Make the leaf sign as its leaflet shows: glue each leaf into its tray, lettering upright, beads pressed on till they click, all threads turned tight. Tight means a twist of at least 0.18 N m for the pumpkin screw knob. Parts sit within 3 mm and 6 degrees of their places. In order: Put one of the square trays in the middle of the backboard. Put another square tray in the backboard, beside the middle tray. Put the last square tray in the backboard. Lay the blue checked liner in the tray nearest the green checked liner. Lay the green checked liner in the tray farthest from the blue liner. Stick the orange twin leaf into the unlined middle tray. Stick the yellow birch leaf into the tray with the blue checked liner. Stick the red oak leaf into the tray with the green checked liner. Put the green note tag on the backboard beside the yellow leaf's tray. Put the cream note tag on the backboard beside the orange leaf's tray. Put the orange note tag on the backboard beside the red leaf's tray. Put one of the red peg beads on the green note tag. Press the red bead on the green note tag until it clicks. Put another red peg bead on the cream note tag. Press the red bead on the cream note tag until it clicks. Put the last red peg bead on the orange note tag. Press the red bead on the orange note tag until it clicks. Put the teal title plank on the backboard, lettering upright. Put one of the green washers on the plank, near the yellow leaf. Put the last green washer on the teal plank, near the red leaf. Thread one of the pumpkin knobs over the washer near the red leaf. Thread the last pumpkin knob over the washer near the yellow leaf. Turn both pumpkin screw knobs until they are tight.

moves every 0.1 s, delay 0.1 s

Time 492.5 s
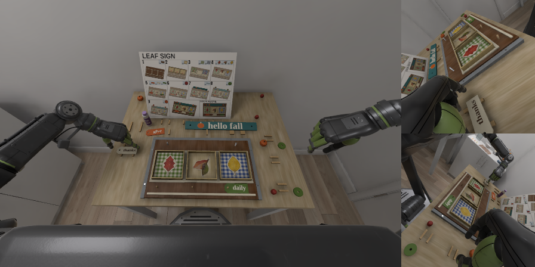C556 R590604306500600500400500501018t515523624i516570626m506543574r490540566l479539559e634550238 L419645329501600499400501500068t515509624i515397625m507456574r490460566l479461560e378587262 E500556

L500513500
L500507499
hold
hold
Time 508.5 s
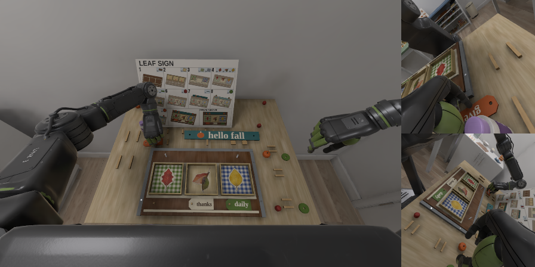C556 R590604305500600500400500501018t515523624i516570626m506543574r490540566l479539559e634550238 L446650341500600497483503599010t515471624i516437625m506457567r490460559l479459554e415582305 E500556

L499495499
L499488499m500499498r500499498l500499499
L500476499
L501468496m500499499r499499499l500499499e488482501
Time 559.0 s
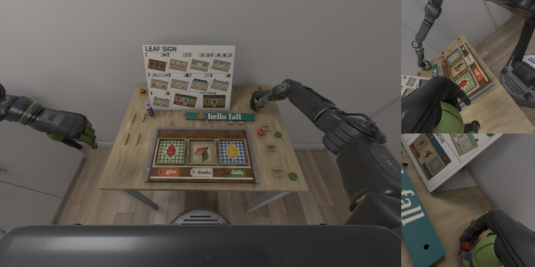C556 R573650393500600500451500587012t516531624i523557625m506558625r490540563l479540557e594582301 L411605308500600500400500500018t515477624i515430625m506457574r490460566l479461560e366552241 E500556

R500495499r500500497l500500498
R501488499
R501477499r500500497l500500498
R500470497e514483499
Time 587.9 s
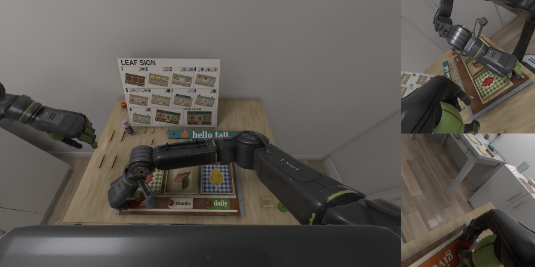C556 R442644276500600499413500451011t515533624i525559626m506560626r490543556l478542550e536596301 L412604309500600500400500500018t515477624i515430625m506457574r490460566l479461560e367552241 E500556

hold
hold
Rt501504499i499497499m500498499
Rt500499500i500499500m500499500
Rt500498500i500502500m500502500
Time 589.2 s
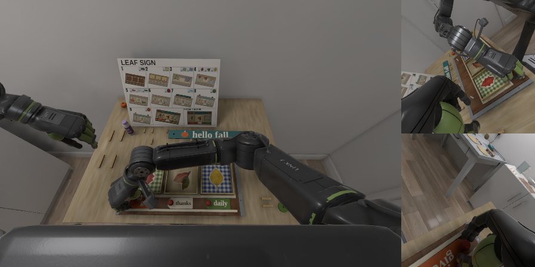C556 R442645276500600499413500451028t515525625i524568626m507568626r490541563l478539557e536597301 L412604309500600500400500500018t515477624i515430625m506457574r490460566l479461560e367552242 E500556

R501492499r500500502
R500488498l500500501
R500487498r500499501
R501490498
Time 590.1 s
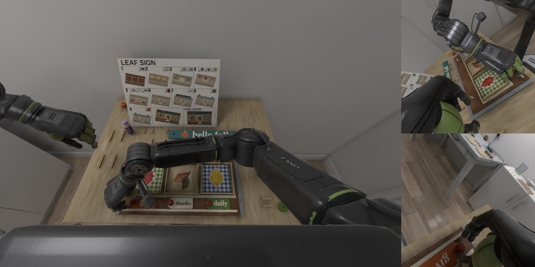C556 R441640276500600499413500451025t515527625i524567626m507567626r490540566l479539560e535595302 L412604309500600500400500500018t515477624i515430625m506457574r490460566l479461560e367552242 E500556

Rt500506500i500493500m500494500
Rt500505500i500493500m500494500
Rt500505500i500493500m500494500
Rt500505499i500492499m500494499
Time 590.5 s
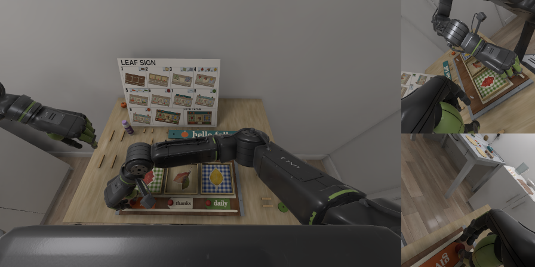C556 R441640276500600499413500451009t515534625i524557626m507558626r490540566l479539560e535595302 L412604309500600500400500500018t515477624i515430625m506457574r490460566l479461560e367552241 E500556

Rt500505500i500493499m500494500
Rt500505500m500495500
Rt500504500i500498500m500496500
Rt500505500
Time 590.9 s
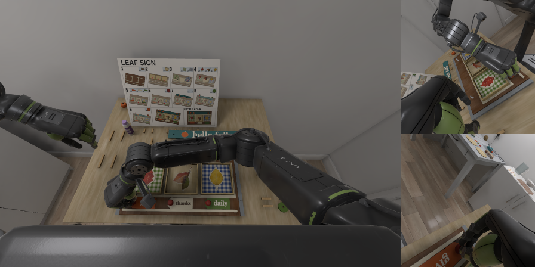C556 R441640276500600499413500451000t515540625i524551626m507552626r490540566l479539560e535595302 L412604309500600500400500500018t515477624i515430625m506457574r490460566l479461560e367552241 E500556

R501500499t500504499i499498499m500497499
R501503499t501509497i499495498m499495498r500500497l500501498
R501505499t501507497i499496498m499496498l501500497
R501505499t500504498i499498499m500498499r500500497l501500497
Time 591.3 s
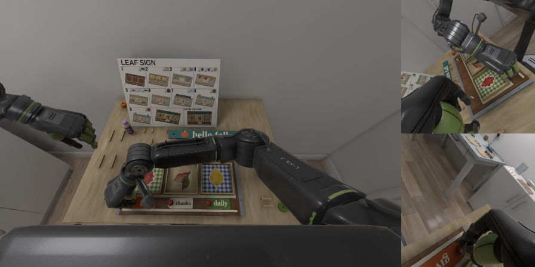C556 R441640276500600499413499451000t515541624i524550625m506549625r490540564l479539558e535595302 L412604309500600500400500500018t515477624i515430625m506457574r490460566l479461560e367552242 E500556

R501506499t501509497i499496499m500497499r500500497l500500498
R501508499t501514495i498494498m500495498r500500497l500500498
R502510499r500500497l500501498
R502512499r500500497l501501498
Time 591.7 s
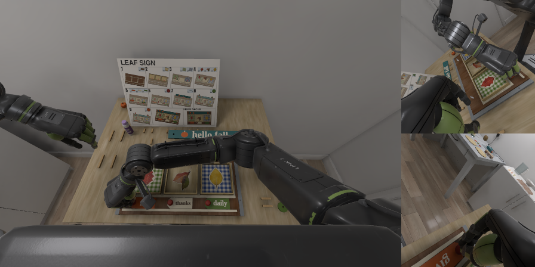C556 R440641276500600499413499451000t515541624i523549625m507549624r490540560l479539555e534595301 L412604309499600500400499500018t515477624i515430625m506457574r490460566l479461560e366552242 E500556

Rl501501498
R502513499
R502509499r500501498l500501498
R502501500
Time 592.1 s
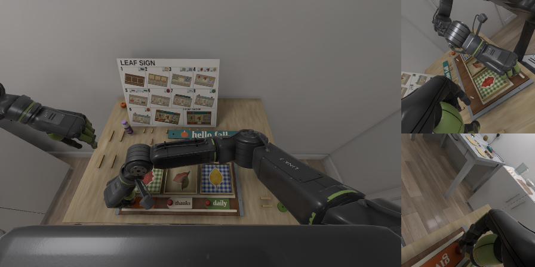C556 R440641276500600500413500451000t515541624i523549625m507549624r491540558l479541553e534595302 L411604309499600500400499500018t515477624i515430625m506457574r490460566l479461560e366552242 E500556

R502494500
R502487499m499495497r499501499l499501499
R503486499t501512496
R503492499t501513495r499502499
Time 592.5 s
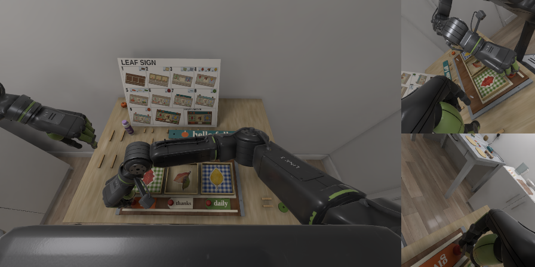C556 R441637276500600499413500451000t515542624i523549625m506549624r490542556l478542551e535594302 L412604309500600500400500500018t515477624i515430625m506457574r490460566l479461560e367552241 E500556

hold
Rl501500500
hold
R504499503500503501500t501510496i499496498m499497498r500500501
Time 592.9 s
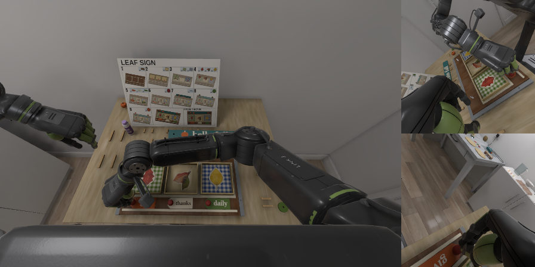C556 R441636276500600499413500451000t515543624i523550625m506549624r490543556l478542551e535593303 L412604309500600500400500500018t515477624i515430625m506457574r490460566l479461560e367552242 E500556

R511499510500509501500t500496500i501508501m500509501r501498503l501498503
R517499517500514502500t500480501i501520501m501520502r500499505l501498506
R519499520500517502500t500475501i502522500m500523501r500499505l501498507
R520500521500518502500t500481500i499515499m500517500l500499505
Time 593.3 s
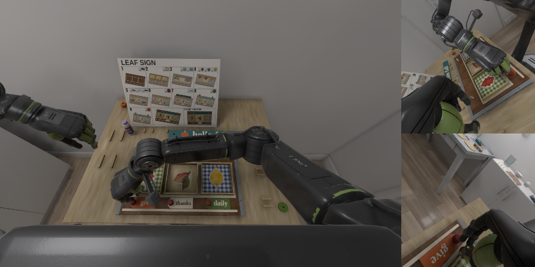C556 R448636284497600499404497472032t515523625i525570626m506570626r490541562l479539557e545595304 L412604309500600500400500500018t515477624i515430625m506457574r490460566l479461560e367552241 E500556

R520500521500518503500i499508499r500500502
R520500521501518503500i499504500r500500502
R520499521501517502500r500500502l500500501
R520499521500517502500r500500502
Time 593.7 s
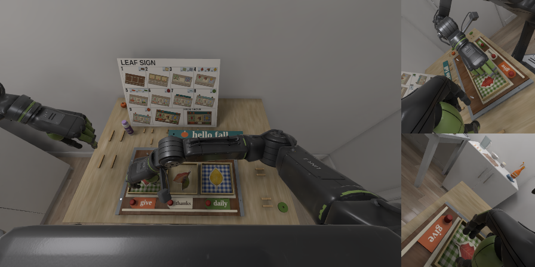C556 R456636292494600501400494496042t515518624i524575625m506575625r490541564l478539559e558599302 L412604309500600500400500500018t515477624i515430625m506457574r490460566l479461560e367552241 E500556

R520500520500518502500
R521500521500518502500r500499501
R520500521500518502500r500499501
R520499521501518502500
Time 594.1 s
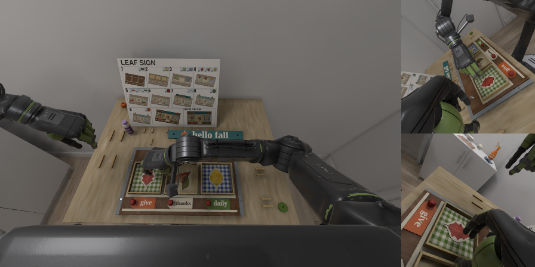C556 R464637302491600503403490523042t515518624i524575625m506575626r490540565l478539560e568603298 L412604309500600500400500500018t515477624i515430625m506457574r490460566l479461560e367552241 E500556

R520499520501518502500
R520500521501518502500
R520500521501517502500
R520499521501518502500
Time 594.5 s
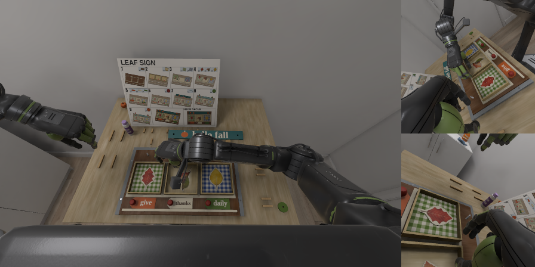C556 R473637312489599507413487548042t515518624i524575625m506575626r490540566l478539560e575606293 L412604309500600500400500500018t515477624i515430625m506457574r490460566l479461560e367552241 E500556

R520499521501518501500e510504492
R520500520502518501500e508504493
R520500520502518501500
R520500520502518502500
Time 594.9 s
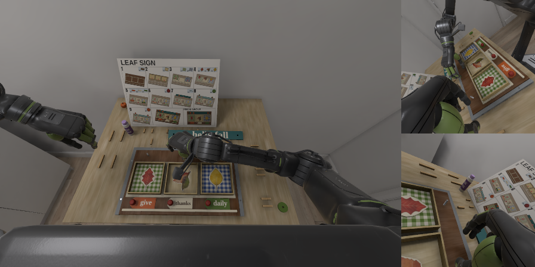C556 R481637322489599512431484570042t515518624i524575625m506575626r490540566l478539560e579608289 L411604309500600500400500500018t515477624i515430625m506457574r490460566l479461560e367552241 E500556

R520499521502518501500
R520499520502518501500
R519500520502518501500
R520500521503518501500
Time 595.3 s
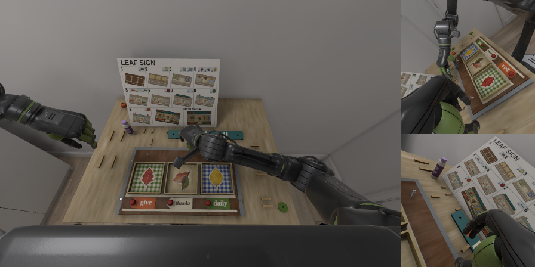C556 R490637331491598517453480586042t515518624i524575625m506575626r490540566l478539560e580611286 L411604309500600500400500500018t515477624i515430625m506457574r490460566l479461560e367552241 E500556

R519499520503517501500
R520499521502518501500
R520500521502518501500e495501500
R520500520502518501500
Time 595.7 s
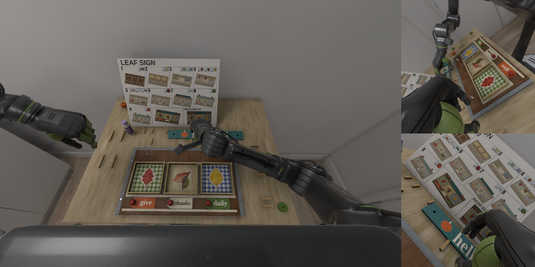C556 R498637341494597522478477595042t515518624i524575625m506575626r490540566l478539560e579612284 L411604309500600500400500500018t515477624i515430625m506457574r490460566l479461560e367552241 E500556

R519499521502518501500
R517503518502515500500
R512508512502511500500
R507508506501507500500
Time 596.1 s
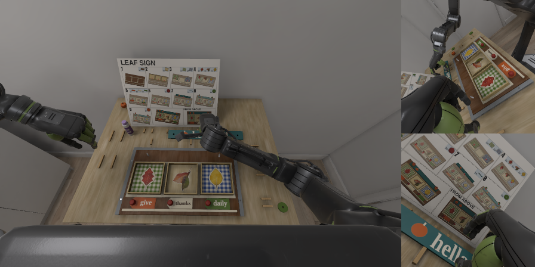C556 R505639349499597526500474597042t515518624i524575625m506575626r490540566l478539560e576614283 L411604309500600500400500500018t515477624i515430625m506457574r490460566l479461560e367552241 E500556

R503504501
hold
R501499499
hold
R501504499
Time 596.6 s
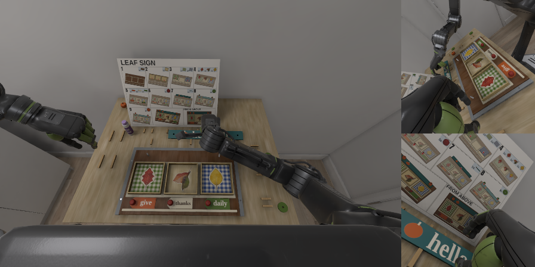C556 R506640350500597526503474597042t515518624i524575625m506575626r490540566l478539560e576614283 L411604309500600500400500500018t515477624i515430625m506457574r490460566l479461560e367552241 E500556

R502513499
R502517499
R501514499
R501509499
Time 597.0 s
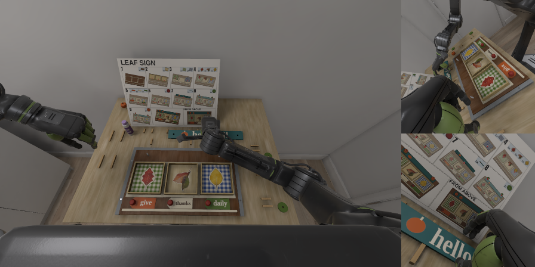C556 R506646350500597526503474597042t515518624i524575625m506575626r490540566l478539560e576616281 L411604309500600500400500500018t515477624i515430625m506457574r490460566l479461560e367552241 E500556

R501504499500499499500
hold
hold
hold
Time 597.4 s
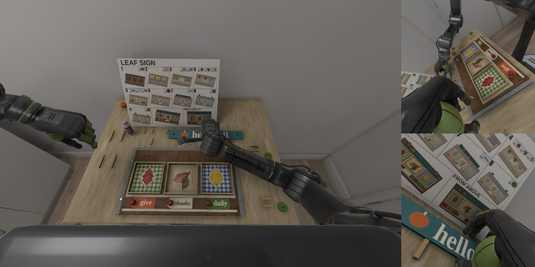C556 R506648350501597526501474597042t515518624i524575625m506575626r490540566l478539560e576616281 L411604309500600500400500500018t515477624i515430625m506457574r490460566l479461560e367552241 E500556

Rt500505501i500495500m500495500
Rt500504500
Rt500499500i500495500m500495500
Rt500503499i500499499m500498499
Rt501510498i500497499m500497498r500500499l501500499
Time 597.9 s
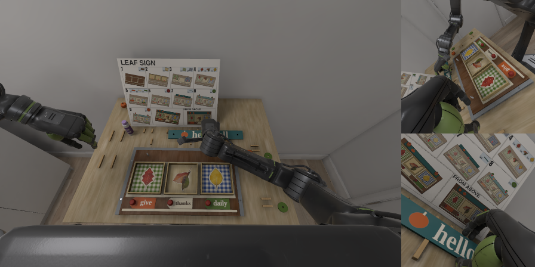C556 R507648350501597526501474597038t515518624i524571625m506571626r490540566l478539560e576616281 L411604309500600500400500500018t515477624i515430625m506457574r490460566l479461560e367552241 E500556

Ri500498500m500498499r500500497l501500497
hold
Rt500505500i499497500m500498500r500500497l500500497
Rt500503500m500497499r500501498l500501498
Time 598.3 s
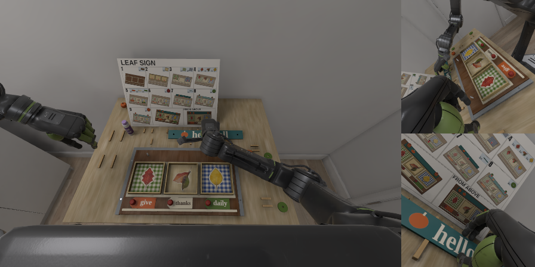C556 R506647350500597526501474597029t516526623i523570625m506570625r490540562l479539556e576616281 L411604309500600500400500500018t515477624i515430625m506457574r490460566l479461560e367552242 E500556

Rr500501498
Rt500505499i500497499m500497499l500501499
Rt500506499i500496499m500497500r500501498l500500499
Rt500507499m500496500l500500498
Rt500508498i500497499r500501498l500501498
R501501499t501509498i500497499m500495498r500501498
R501497499t501510498r500501498l500501498e501498503
R501491499e501497505
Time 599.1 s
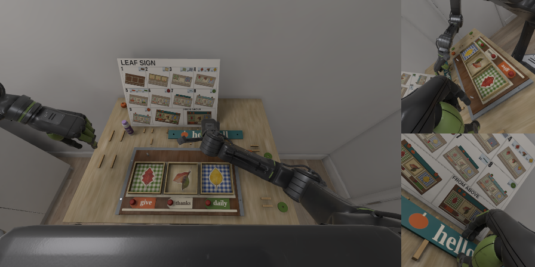C556 R506647350501597526501474597027t516526624i523567624m507569625r490542558l478541553e576615282 L411604309500600500400500500018t515477624i515430625m506457574r490460566l479461560e367552242 E500556

R499481497e498496506
R494475492499500500500r499501499e494496507
R484478481496500501500e484500507
R475485470493500501500e475504504
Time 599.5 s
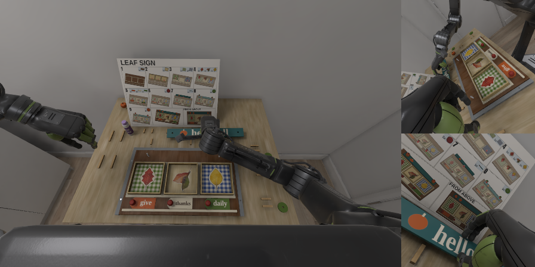C556 R504640347500597524502476597027t515526624i524567624m507569625r490543557l478542551e573615284 L411604309500600500400500500018t515477624i515430625m506457574r490460566l479461560e366552241 E500556

R470489464491500500500e469505502
R468491463491500500500
R470492465491500500500
R473492468492500500500
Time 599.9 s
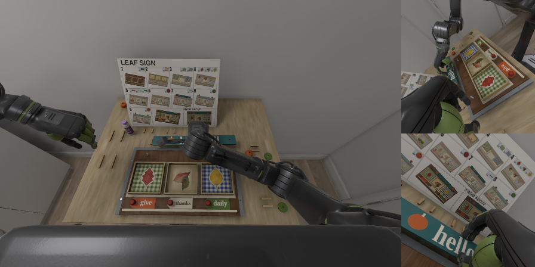C556 R491636331500599512502488599027t515526624i524567624m507569625r489543557l478542551e559617284 L411604309500600500400500500018t515477624i515430625m506457574r490460566l479461560e367552241 E500556

R481498476494500500500
R489504486
R496504493498500500500
hold
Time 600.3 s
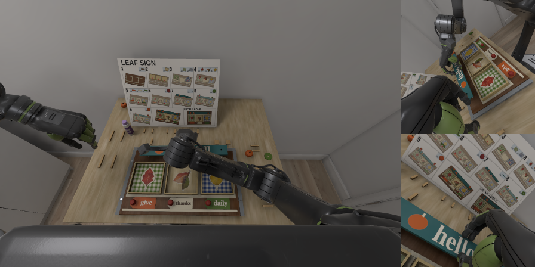C556 R483636322500600504502496600027t515526624i524567624m507569625r489543557l478542551e553618282 L412604309500600500400500500018t515477624i515430625m506457574r490460566l479461560e367552242 E500556

hold
hold
hold
R501502500500501500500
R500505499499502500500
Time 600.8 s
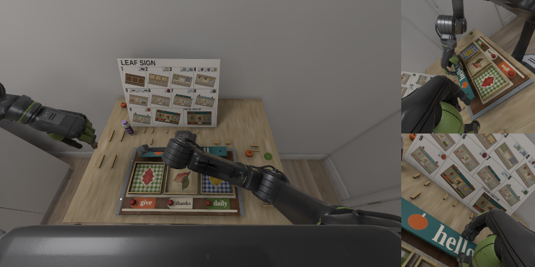C556 R483636322500600503502497600027t515526624i524567624m507569625r489543557l478542551e552618282 L412604309500600500400500500018t515477624i515430625m506457574r490460566l479461560e367552242 E500556

R500506499
R501505499499501499500
R501504499
R501503499
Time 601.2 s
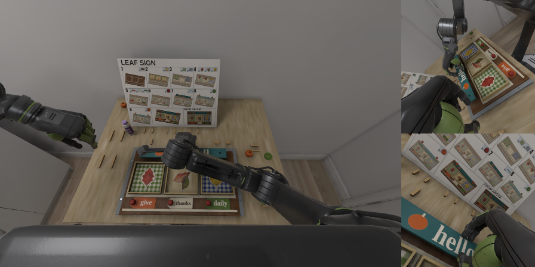C556 R483639322501600502504498600027t515526624i524567624m507569625r489543557l478542551e552619281 L412604309500600500400500500018t515477624i515430625m506457574r490460566l479461560e367552242 E500556

hold
R501500499
hold
hold
R501502499
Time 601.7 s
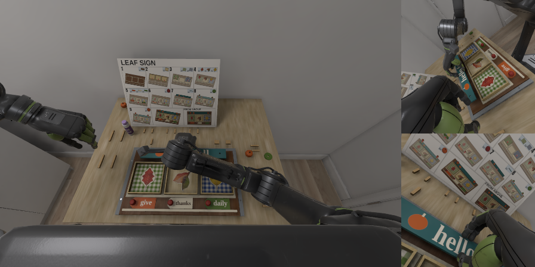C556 R483640322501600502504498600027t515526624i524567624m507569625r489543557l478542551e552619281 L412604309500600500400500500018t515477624i515430625m506457574r490460566l479461560e367552242 E500556

R501505499
R501506499
R501505498e502500501
R501505498
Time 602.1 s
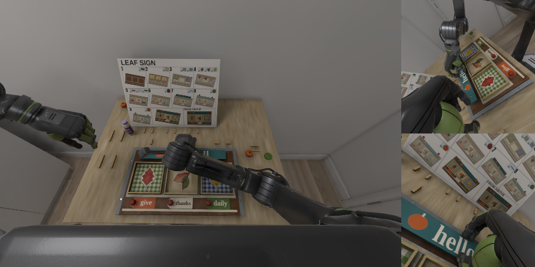C556 R483643322501600502504498600027t515526624i524567624m507569625r489543557l478542551e553619280 L412604309500600500400500500018t515477624i515430625m506457574r490460566l479461560e367552242 E500556

R501505499
hold
hold
hold
